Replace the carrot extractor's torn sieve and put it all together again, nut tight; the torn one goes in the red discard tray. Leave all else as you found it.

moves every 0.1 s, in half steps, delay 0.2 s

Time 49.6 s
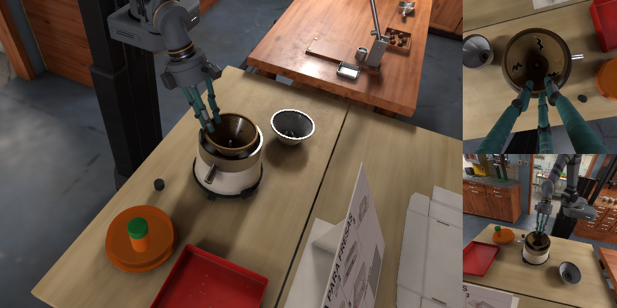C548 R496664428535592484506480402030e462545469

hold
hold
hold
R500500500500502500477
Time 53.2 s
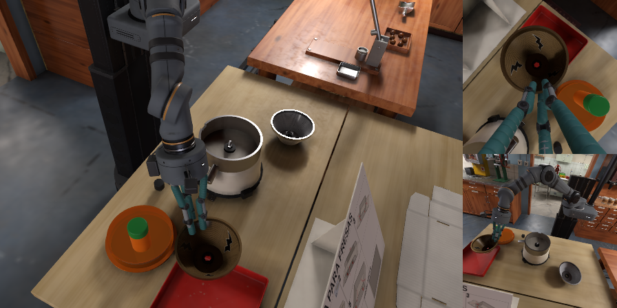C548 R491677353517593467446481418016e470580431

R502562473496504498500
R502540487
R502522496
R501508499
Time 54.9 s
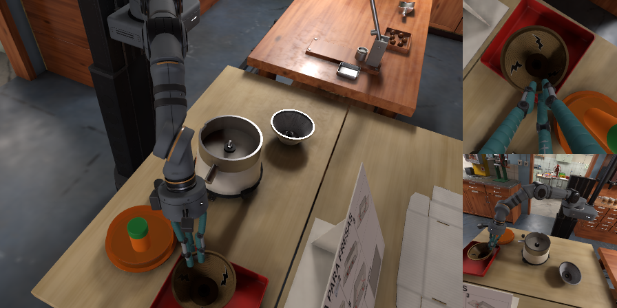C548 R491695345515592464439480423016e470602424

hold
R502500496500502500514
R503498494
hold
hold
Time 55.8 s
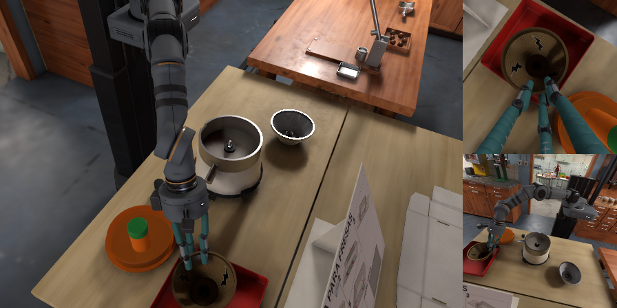C548 R491694344515592464438480424030e471603424

R497486506
R495470513
R498448524499498499500
R503434535497496497500
R517432547493492493500
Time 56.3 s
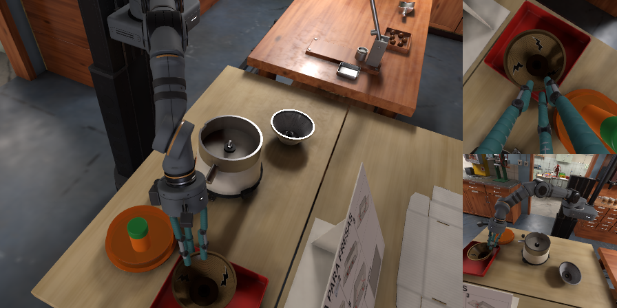C548 R491690346515592464439480424030e471598425

R531442556492490489500
R531456550489488488500
R529468542489488488500
R525476537490488490500
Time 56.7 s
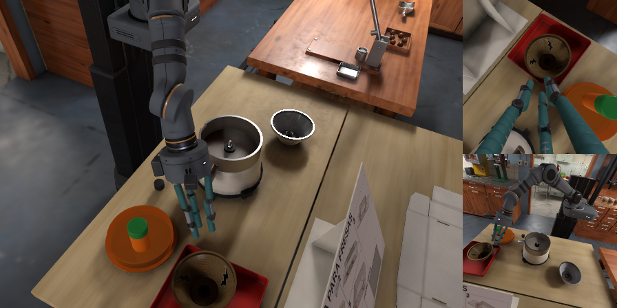C548 R495677355522589460441479422030e471578433

R525478540492488491500
R529478544490488490500
R531476547489488491500
R537474556486486491500
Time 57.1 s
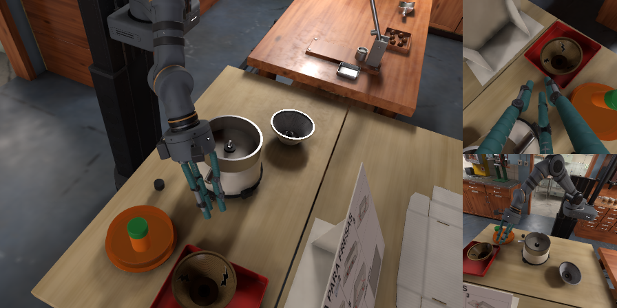C548 R501670365534582454447476418030e471569440

R542474567486482491500
R545472579485480493500e516478557
R546472589485480495500e517474561
R546476592486480497500
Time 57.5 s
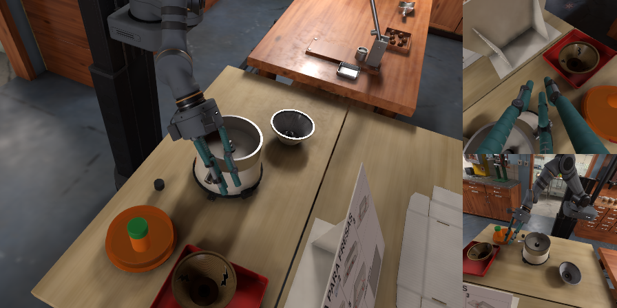C548 R510664379545574450455471416030e475565452

R546480594489480500500
R546484597491480503500
R543488600493480504500
R539494601496480507500
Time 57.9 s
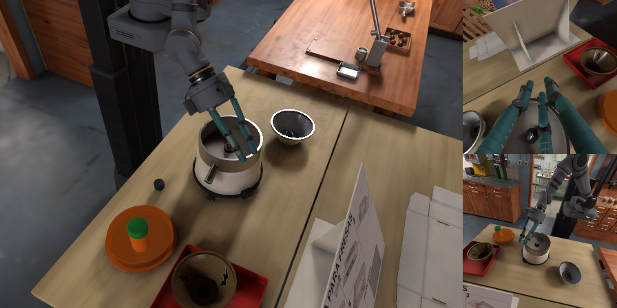C548 R520658399554567449466462414030e479559467

R536498601498480510500
R534504603501480513500
R533510604505480514500
R530516604508480517500
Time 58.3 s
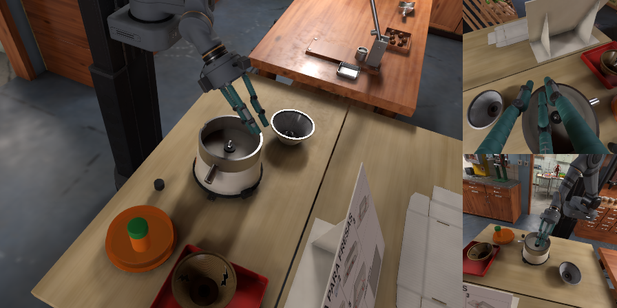C548 R528657422557569454481457412030e484554481

R530522604509478519500e526488559
R527530601512478521500e527492552
R523540600515478524500e530496537
R523552588518478524500
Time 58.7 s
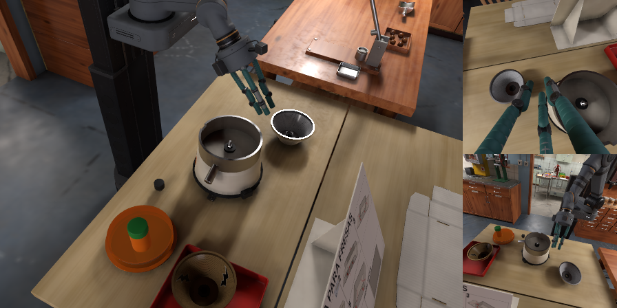C548 R535660445554578467500461408030e489551494

R525560576516480523500
R524572557515484519500
R527576540514486514500
R524560519
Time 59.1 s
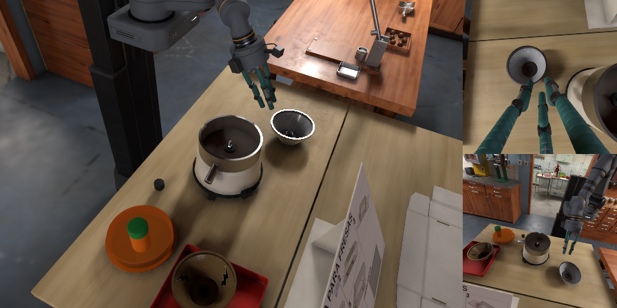C548 R540672463542589485521474406030e497552498

R514538503503498503500
R506516500
hold
hold
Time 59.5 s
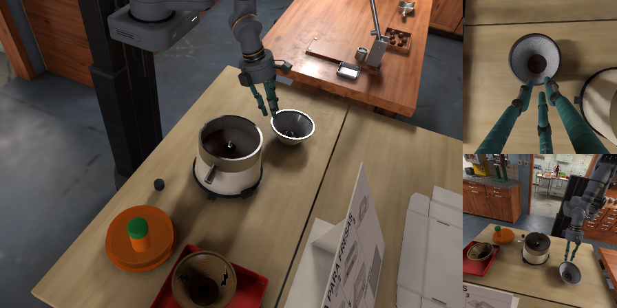C548 R544684467537592492527481406030e506560492

hold
hold
R504512502
R508528503
R514538503500502497500
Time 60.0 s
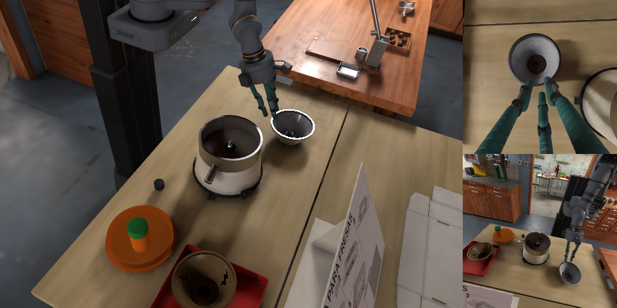C548 R544684467538592491526480406030e506561492

R516540502
R513532499
R509522497500500500493
R503512497
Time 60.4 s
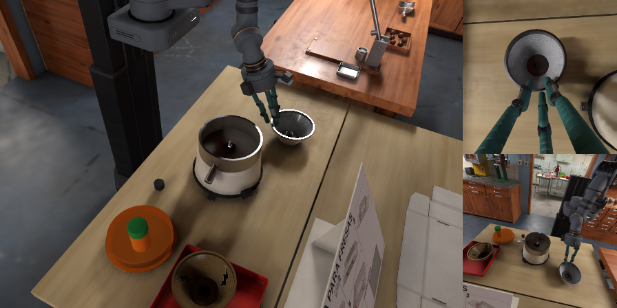C548 R547692467539592491525480405030e509568491

R499504501
hold
hold
hold
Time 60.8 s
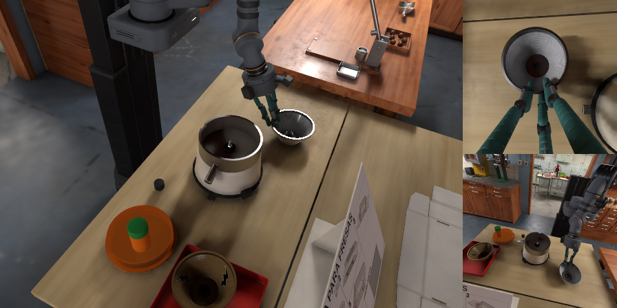C548 R548695467539592491525480405023e510571490

R499500499499500501477
hold
R500500500500500500500
R500500500
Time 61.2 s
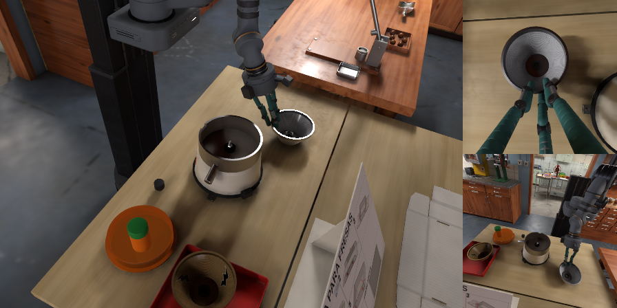C548 R548695467538592491525480405021e510571491

hold
hold
hold
hold
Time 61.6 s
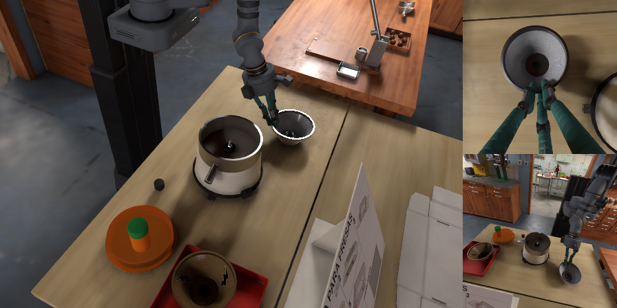C548 R548695467538592491525480405014e510571491

hold
hold
R499486499
R497468497
R489446491504500499500
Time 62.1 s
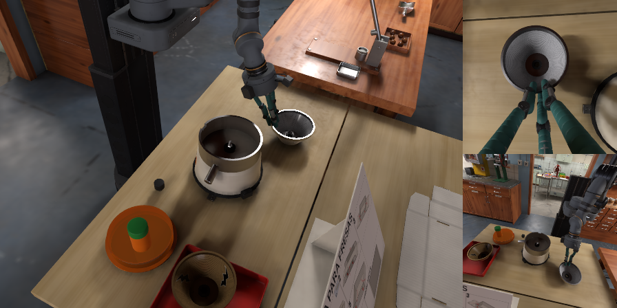C548 R548695467538592491525480405013e510571491

R481428485509502495500
R469420477513502493500
R461418471514502495500
R454418466513504493500
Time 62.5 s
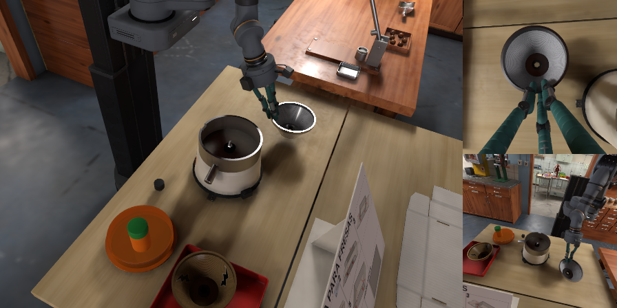C548 R545684465539592493524482405013e506561489

R448418463511506495500
R443422461509506497500
R437428455506506497500
R433436450503508500500
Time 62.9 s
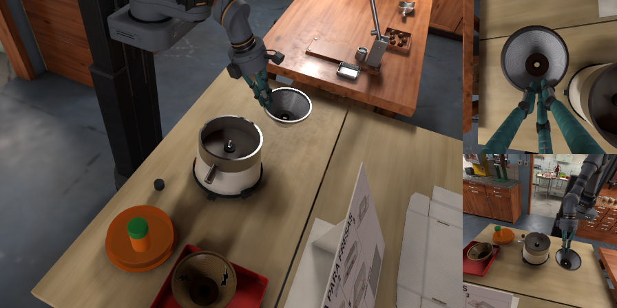C548 R536666458542591500521490403013e492548486

R429444449500508503500
R425454445497510503500
R421466437493510504500
R418486435489510505500
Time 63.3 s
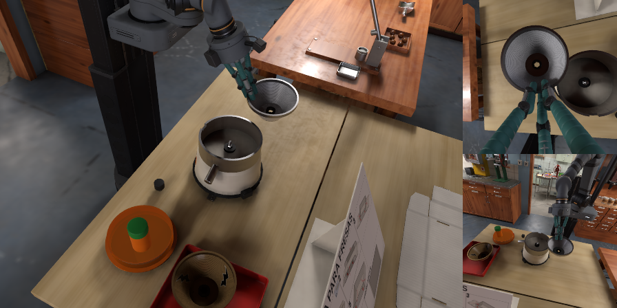C548 R521652448542591499516492402013e478543489

R419504436487510504500
R430530448487510504500
R444548459489508505500
R469546477
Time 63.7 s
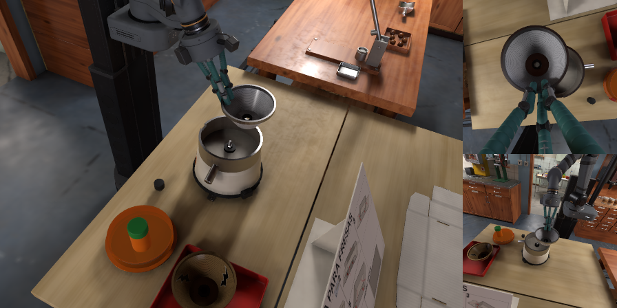C548 R504648434539592490509485401013e471542487

R489534491
R497518500
hold
hold
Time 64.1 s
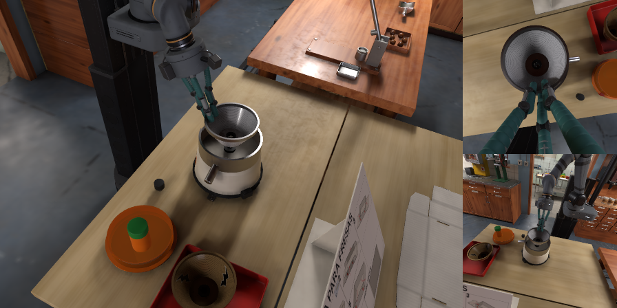C548 R496657428536592484506481402013e469544478

hold
hold
R504510499497500500500
R504520499496500501500
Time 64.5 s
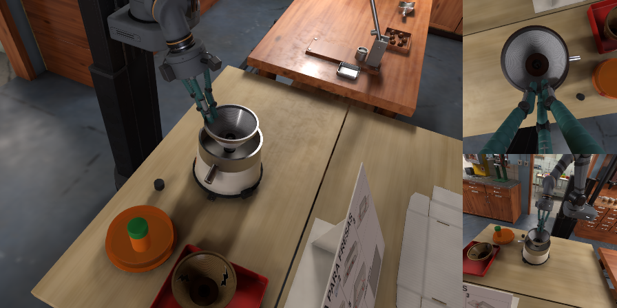C548 R496658429536592484506481402013e469544478

R503524500497500503500
R500526500
R500524500
R500518500
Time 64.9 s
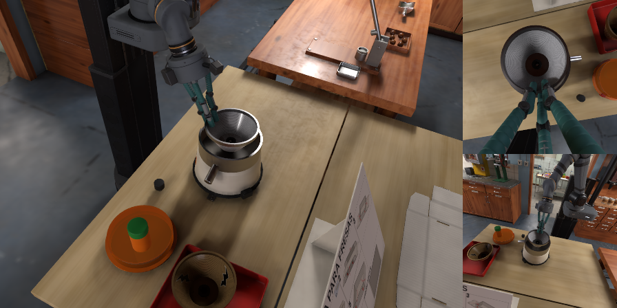C548 R497662428534592482506479402013e470546476

R503512500
hold
hold
R504502499501498501514
